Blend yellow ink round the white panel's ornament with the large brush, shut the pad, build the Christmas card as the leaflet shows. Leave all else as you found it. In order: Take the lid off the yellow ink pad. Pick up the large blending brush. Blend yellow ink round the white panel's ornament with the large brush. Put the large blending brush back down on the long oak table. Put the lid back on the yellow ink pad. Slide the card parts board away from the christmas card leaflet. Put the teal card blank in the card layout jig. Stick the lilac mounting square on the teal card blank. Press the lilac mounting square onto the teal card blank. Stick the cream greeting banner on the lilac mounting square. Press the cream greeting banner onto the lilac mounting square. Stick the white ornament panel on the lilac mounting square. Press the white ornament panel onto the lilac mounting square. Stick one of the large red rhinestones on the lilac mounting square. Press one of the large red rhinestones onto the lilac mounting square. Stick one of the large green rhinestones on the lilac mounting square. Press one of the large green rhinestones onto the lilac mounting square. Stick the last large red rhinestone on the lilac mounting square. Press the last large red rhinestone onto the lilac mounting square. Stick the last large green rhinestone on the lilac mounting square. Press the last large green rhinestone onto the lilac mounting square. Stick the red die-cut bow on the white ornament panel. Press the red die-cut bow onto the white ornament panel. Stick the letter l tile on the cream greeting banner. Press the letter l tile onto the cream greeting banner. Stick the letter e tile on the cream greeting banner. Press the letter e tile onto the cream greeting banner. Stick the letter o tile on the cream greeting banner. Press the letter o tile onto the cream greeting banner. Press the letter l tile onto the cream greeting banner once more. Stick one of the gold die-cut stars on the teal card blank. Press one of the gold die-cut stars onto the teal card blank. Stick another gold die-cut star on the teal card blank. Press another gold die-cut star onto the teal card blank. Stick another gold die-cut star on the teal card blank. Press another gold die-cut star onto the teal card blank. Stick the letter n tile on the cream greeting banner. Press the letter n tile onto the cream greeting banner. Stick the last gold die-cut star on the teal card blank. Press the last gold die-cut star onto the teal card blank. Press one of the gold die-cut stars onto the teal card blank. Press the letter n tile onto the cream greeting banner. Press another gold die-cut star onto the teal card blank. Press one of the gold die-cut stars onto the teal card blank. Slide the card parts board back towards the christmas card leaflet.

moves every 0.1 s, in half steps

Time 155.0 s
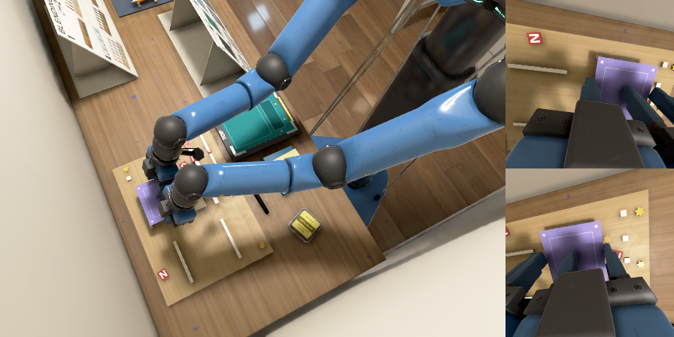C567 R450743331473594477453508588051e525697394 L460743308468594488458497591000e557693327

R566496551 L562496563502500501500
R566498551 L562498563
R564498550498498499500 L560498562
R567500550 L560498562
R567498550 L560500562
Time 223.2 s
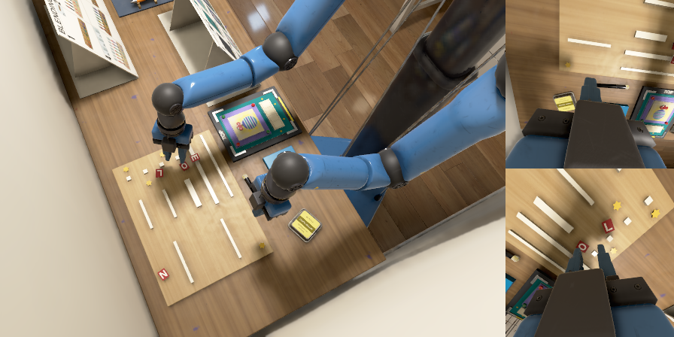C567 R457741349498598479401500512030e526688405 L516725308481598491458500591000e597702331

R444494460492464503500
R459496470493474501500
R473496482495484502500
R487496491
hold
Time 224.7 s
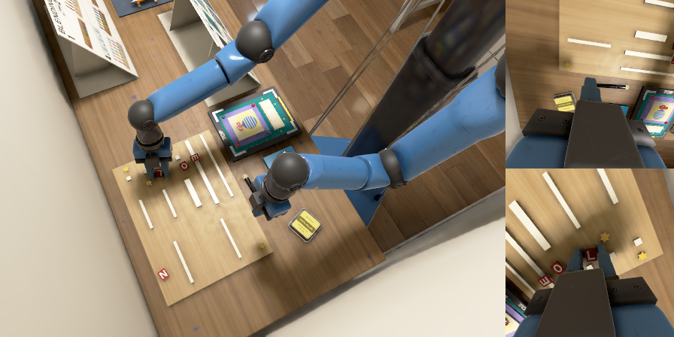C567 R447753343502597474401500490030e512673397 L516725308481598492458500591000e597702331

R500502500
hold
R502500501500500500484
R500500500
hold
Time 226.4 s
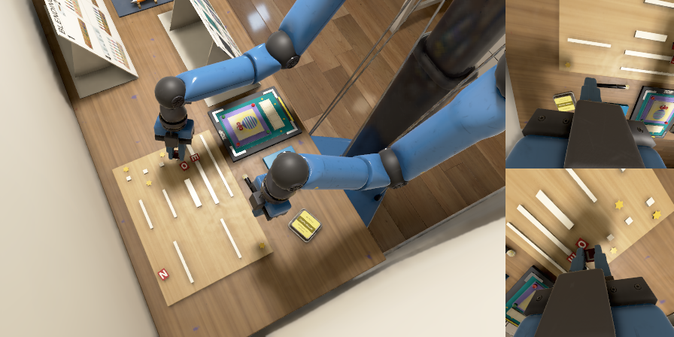C567 R462742355496596474401499514020e531692409 L516725308481598492458500591000e597702331

R579498560501534498500
R579498560501534498500
R577500559501536498500
R577500561501536498500
R578500562500534500500
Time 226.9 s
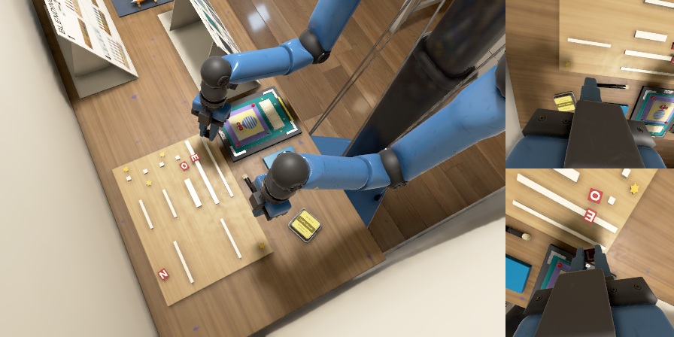C567 R483742372488597477411500545020e555704423 L516725308481598492458500591000e597702331

R578500562500534500500
R579498560501534498500
R578498562501536498500
R578498562500536500500
R577498561500534500500
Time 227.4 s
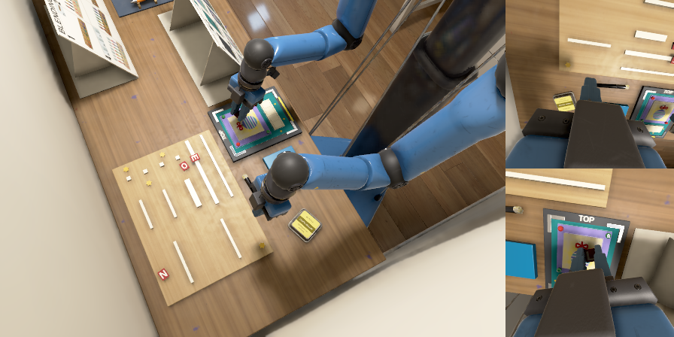C567 R505741389481596482431500572020e580705438 L516725308481598492458500591000e597702331

R577498561501534498500
R572500557501532498500
R563500548500526500500
R550498539500520500500
R534498526500516500500
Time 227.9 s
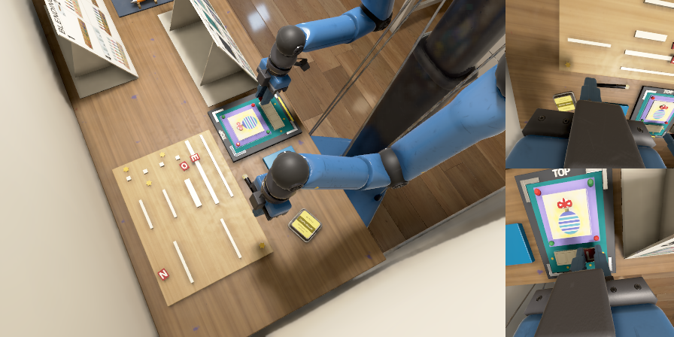C567 R522741403477597488452500587020e600699452 L516725308481598492458500591000e597702331

R519500516500510500500
hold
hold
R500500500
hold
hold
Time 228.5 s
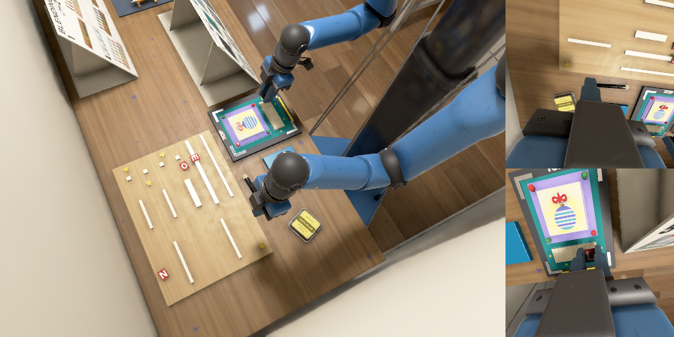C567 R523741404477597488454500589020e603698454 L516725308481598492458500591000e597702331

R504526500
R509548500
R506542501
R504524502500498500500
R502512501
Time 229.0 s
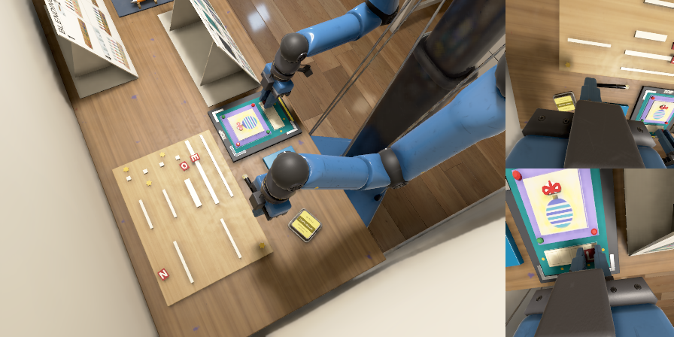C567 R524749404477597488454500589020e604697455 L516725308481598492458500591000e597702331

R500506500500500500510
R500502500500500500506
hold
hold
R500500500
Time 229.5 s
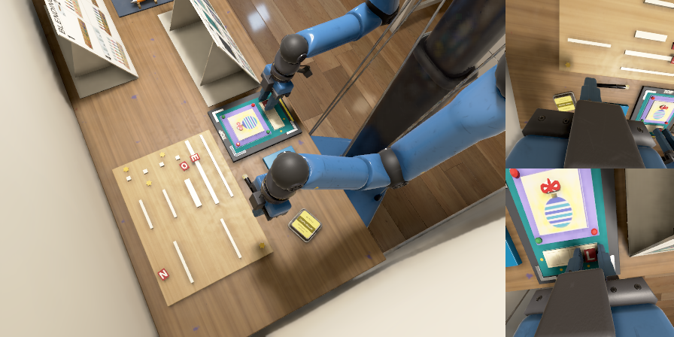C567 R524750404477597488453500588028e604697455 L516725308481598492458500591000e597702331

hold
R500498500
R500490500
R500482500
R500486500
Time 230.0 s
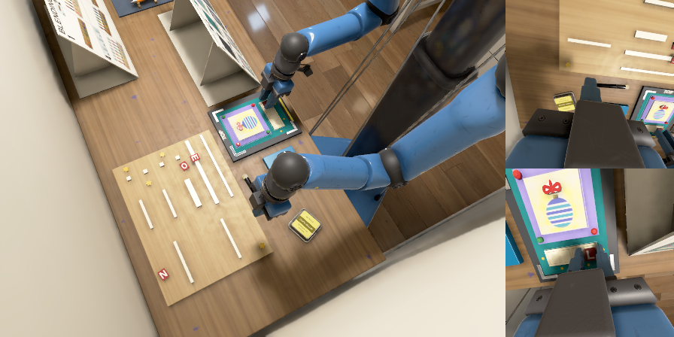C567 R524748404477597488453500588026e604697455 L516725308481598492458500591000e597702331

hold
hold
R500500500500500500483
hold
hold
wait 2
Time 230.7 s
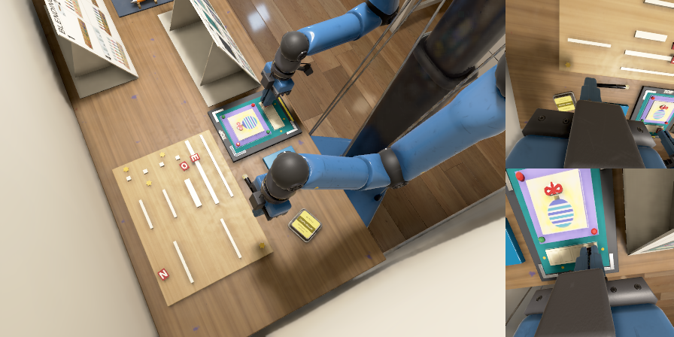C567 R524747404477597488453500588008e604697455 L516725308481598492458500591000e597702331

hold
R498500499
R495508497
R489516495
hold
R496504498
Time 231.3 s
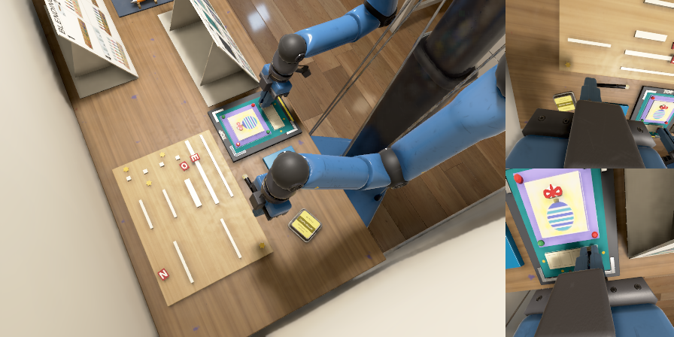C567 R523749403477597488453500588008e603698454 L516725308481598492458500591000e597702331

hold
hold
R488480489501492498527
R474458476504480497500
R454466459504460496500
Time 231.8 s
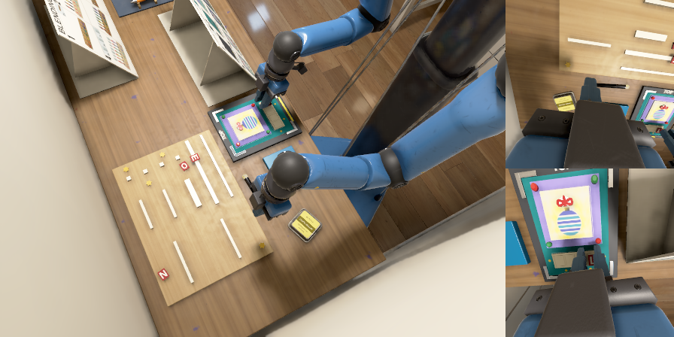C567 R520745401479597488447499585018e599700451 L516725308481598491458500591000e597702331

R438488441505444494500
R428496434506436492500
R428498434508434493500
R427498436510436494500
R429496437510436494500
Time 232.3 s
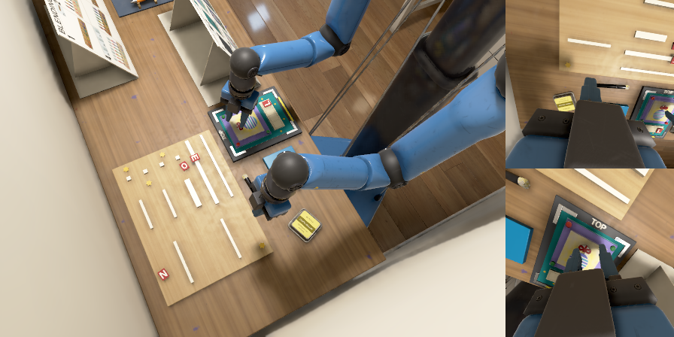C567 R501743384494599487409500541035e570706433 L516725308481598491458500591000e597702331

R427496436511436496500
R426496438510436498500
R426496438511434501500
R428496439510436503500
R435498447508444502500
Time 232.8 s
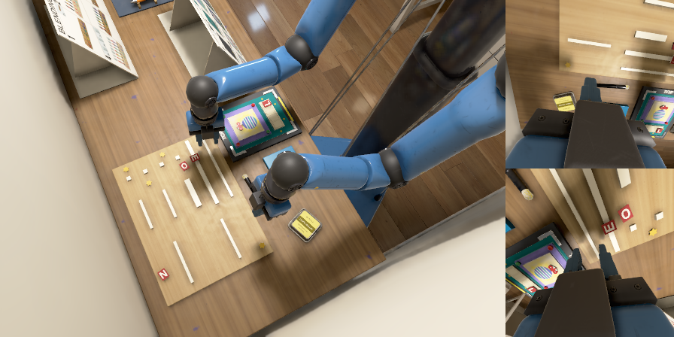C567 R479742364501600497403501475035e544699414 L516725308481598491458500591000e597702331

R444498456507454504500
R459498466504466504500
R474496480504476502500
R488498492
R497498496499498502500
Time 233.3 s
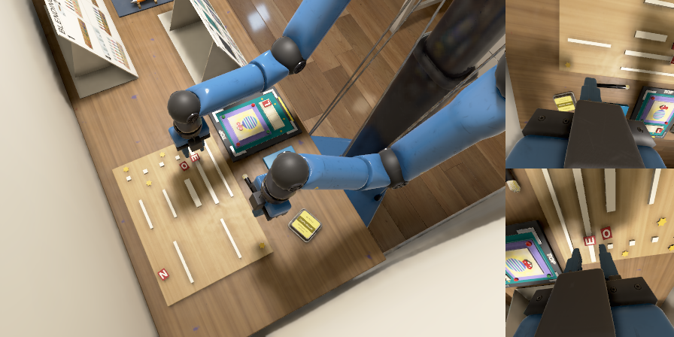C567 R471742358501600501412501452035e534693405 L516725308481598492458500591000e597702331

hold
hold
hold
R501526498
R501548498
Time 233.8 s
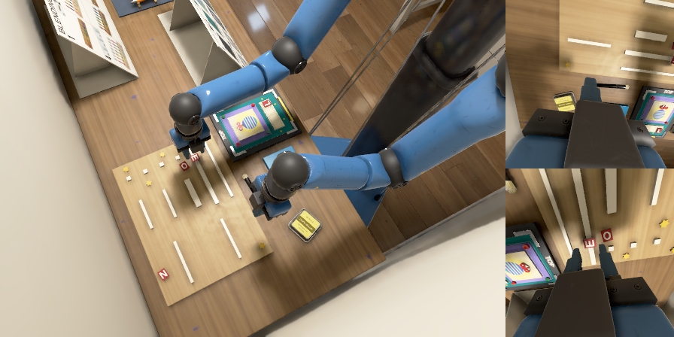C567 R471746357500600501412500453035e535693405 L516725308481598492458500591000e597702331

R501542498498500499500
R500526500
R500514500
R500508500
R500504500
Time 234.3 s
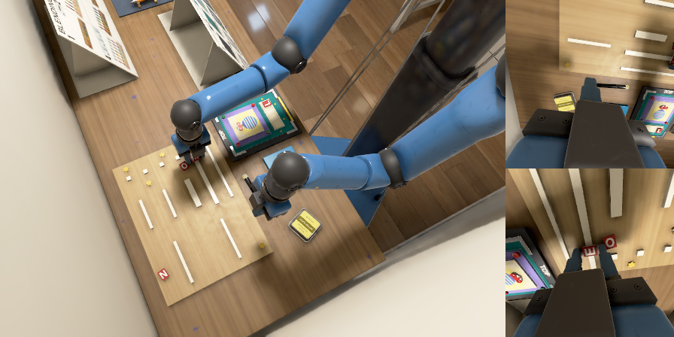C567 R471752357501600500412500453035e535693406 L516725308481598492458500591000e597702331

hold
R500500500
R500500500500500500485
hold
R500498500
hold
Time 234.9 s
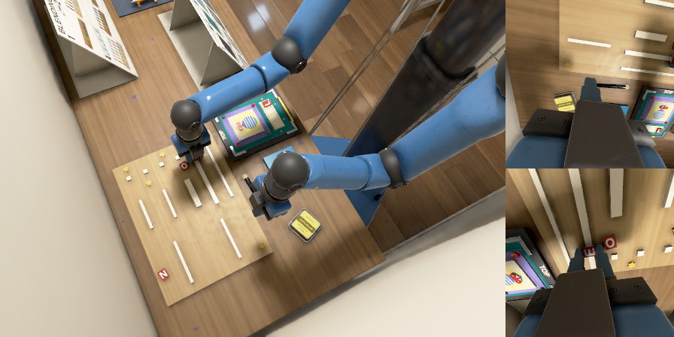C567 R471752357500600500412500453025e535693406 L516725308481598492458500591000e597702331

hold
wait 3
R507470504500510500500
R517446511500526500500
R533458523500552500500
R550484534500576500500
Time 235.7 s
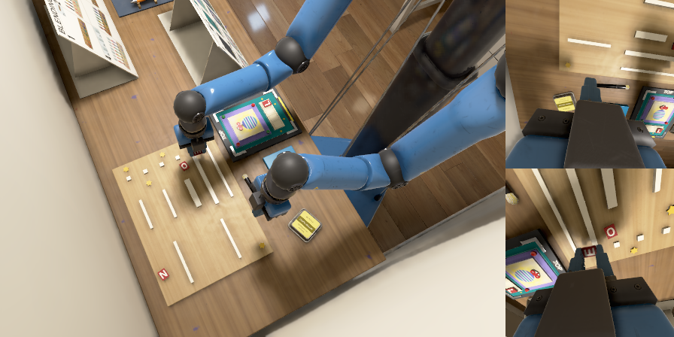C567 R475744360500600499404500473025e538696408 L516725308481598492458500591000e597702331

R558496541501586498500
R558498541501588498500
R557498538501588498500
R557498538501590498500
R556498540500590500500
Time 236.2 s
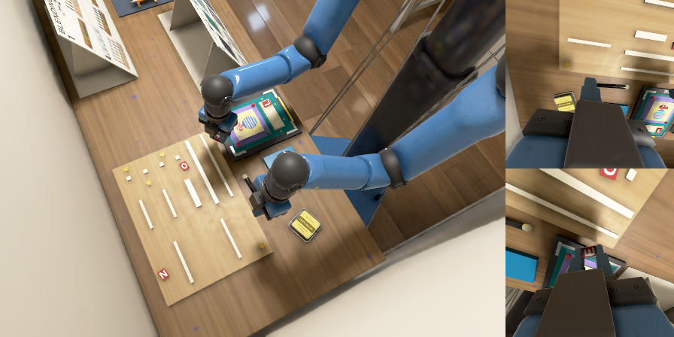C567 R490743371500600500416500554025e552702419 L516725308481598492458500591000e597702331

R558500541500588500500
R556498540498588499500
R556498540499588497500
R556498540501588498500
R557498538500588500500
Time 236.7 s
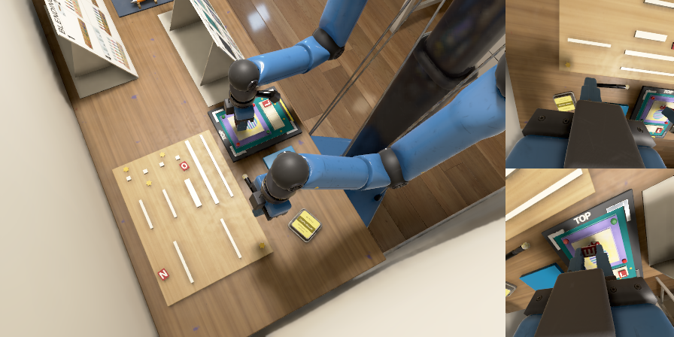C567 R506743382500600500484500599025e567706430 L516725308481598492458500591000e597702331

R555498537500588500500
R556498540501590498500
R556498540500590500500
R554498539500586500500
R548498533498576499500
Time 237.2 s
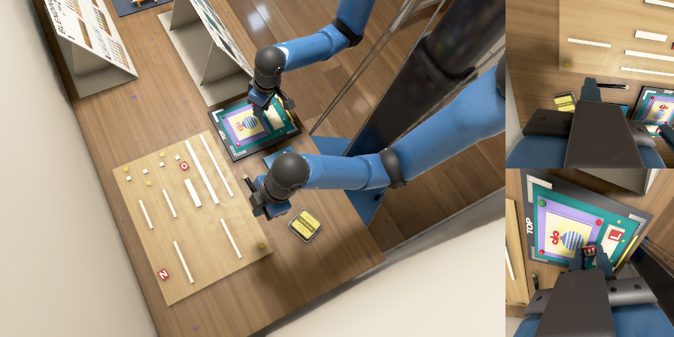C567 R521742393499600500563500577025e581705442 L516725308481598492458500591000e597702331

R540498527498564499500
R530500520500548500500
R520500514501532498500
R510500507501516498500
hold
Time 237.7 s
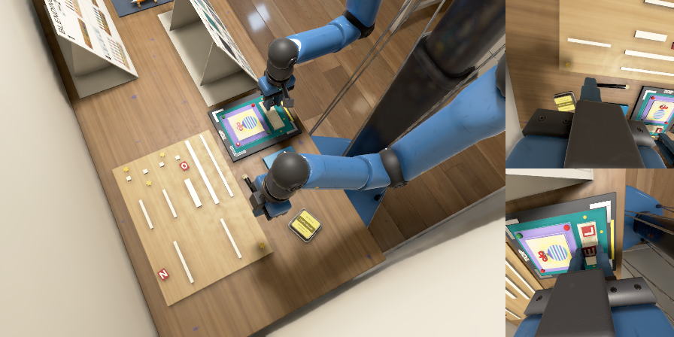C567 R528742398500600500588500547025e588703447 L516725308481598492458500591000e597702331

hold
hold
R500498500
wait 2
R500500500
R500504500
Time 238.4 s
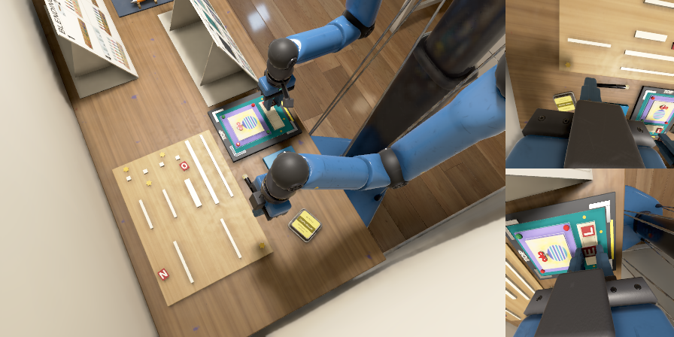C567 R528742398500600500589500546025e588703447 L516725308481598492458500591000e597702331

R500526500
R499548497
R499542497
R500524500
R500512500
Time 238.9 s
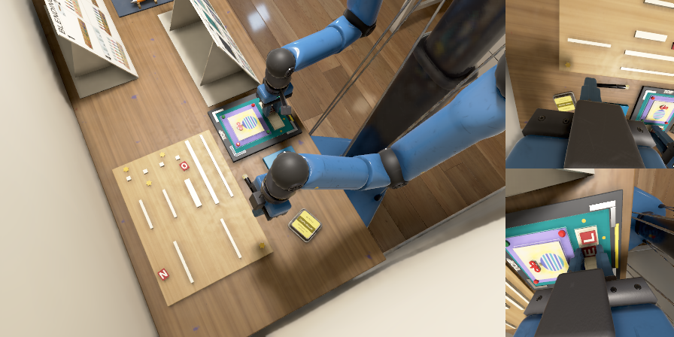C567 R528751398500600500589500546025e589703448 L516725308481598492458500591000e597702331

R500506500499500502510
R500502500499500502506
hold
hold
hold
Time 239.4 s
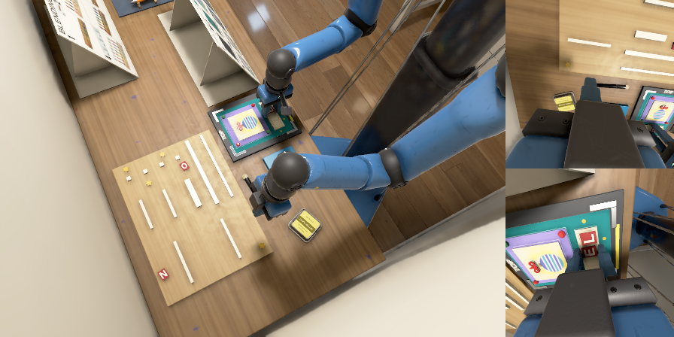C567 R528751398499600500589501546031e590703449 L516725308481598492458500591000e597702331

hold
R500498500
R500488500
R500480500
R500486500
hold
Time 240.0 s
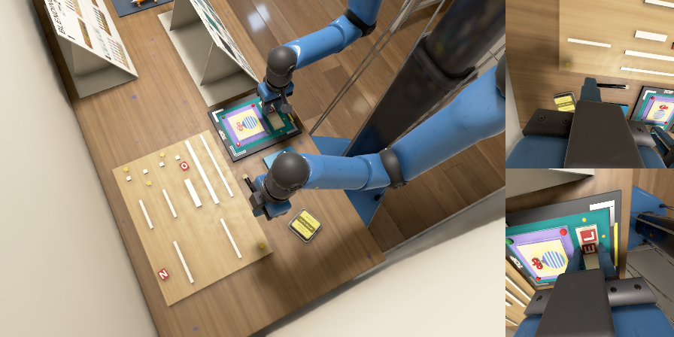C567 R528748398499600500589501546031e589703449 L516725308481598492458500591000e597702331

hold
R500500500501500498481
hold
hold
hold
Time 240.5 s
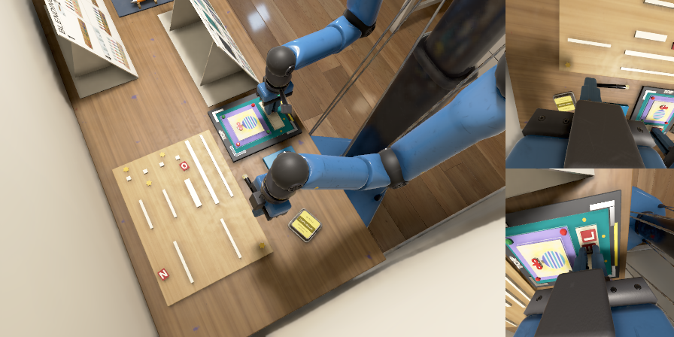C567 R528748398500600500589500546012e589703448 L516725308481598492458500591000e597702331

hold
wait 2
R499508502
R498516504
hold
hold
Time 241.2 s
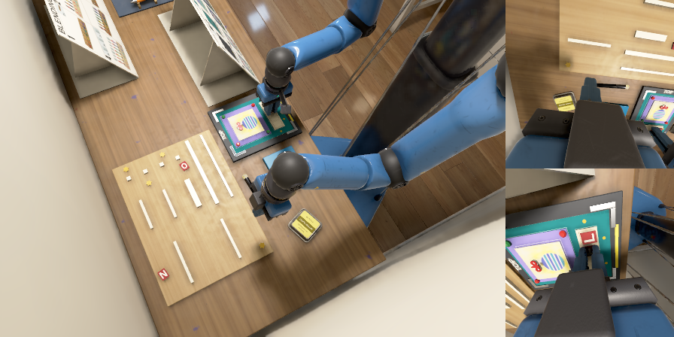C567 R528750398500600500589500546012e589703448 L516725308481598492458500591000e597702331

hold
R490480493500492500516
R477460484500482500500
R452466467500464500500
R431486450500446500500
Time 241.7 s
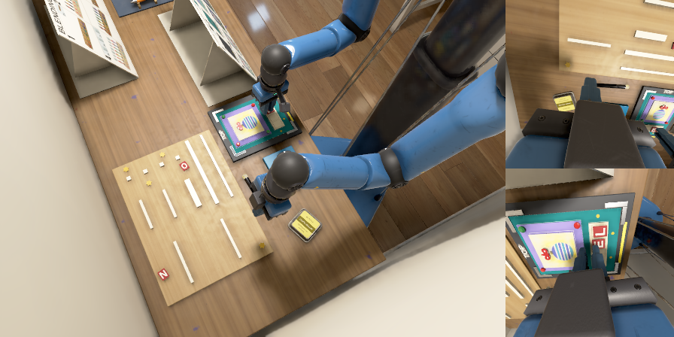C567 R524745395500600500583500555012e583705443 L516725308481598491458500591000e597702331

R422494442502440501500
R420496441502438501500
R422496442500438500500
R423494443500438500500
R423494443499438502500
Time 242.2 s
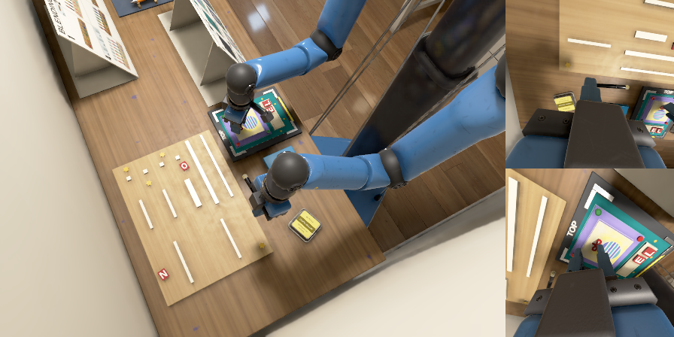C567 R501743378500600501534499594028e561705426 L516725308481598491458500591000e597702331

R422496442499438502500
R422496442500438500500
R422494442500438500500
R421494444499438502500
R423496445499440502500
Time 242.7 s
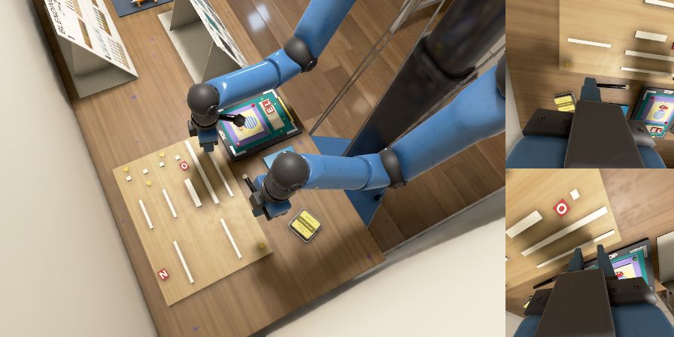C567 R479742361500600500475500597028e541697410 L516725308481598491458500591000e597702331

R433496450499446502500
R445496459499456502500
R461496471500468500500
R474498480500478500500
R488498489499488502500
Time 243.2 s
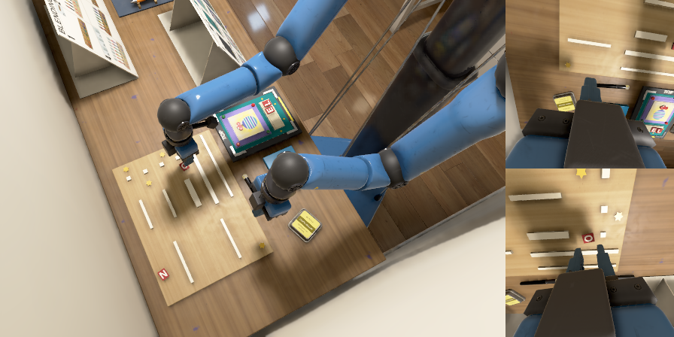C567 R465742351500600500441500580028e528688400 L516725308481598492458500591000e597702331

hold
hold
hold
hold
R496516498500500500503
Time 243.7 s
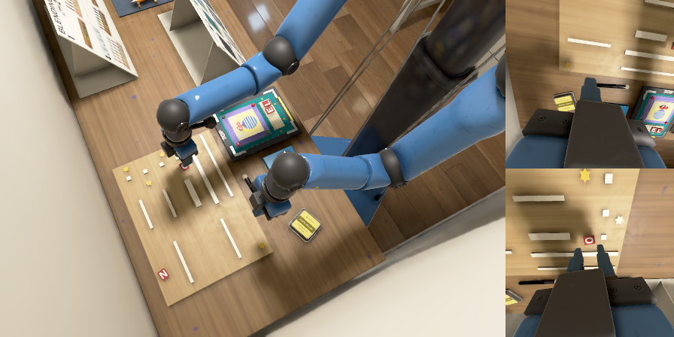C567 R465741351499600500439500579028e528688400 L516725308481598492458500591000e597702331

R494532495
R494538495
R495534493
R497520496
hold
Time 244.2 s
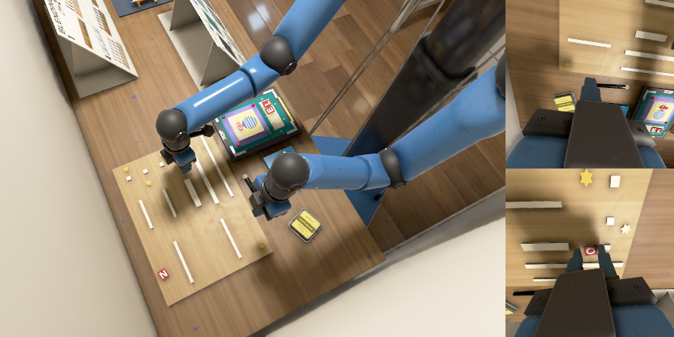C567 R464750349500600500439500579031e527686399 L516725308481598492458500591000e597702331

hold
hold
R502500501498502499500
R501504498
R501510498
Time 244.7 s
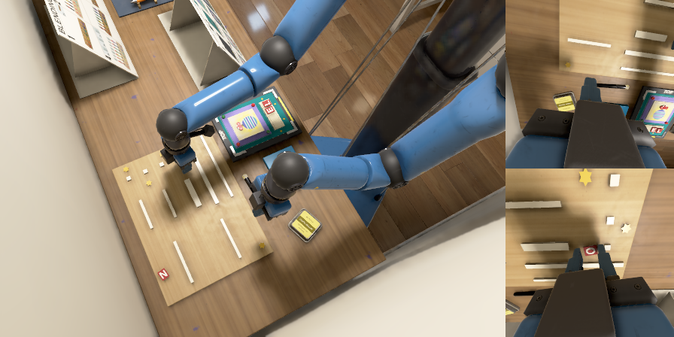C567 R464750349500600499440500580031e527686399 L516725308481598492458500591000e597702331

R500516500
R500514500
R500510500
hold
hold
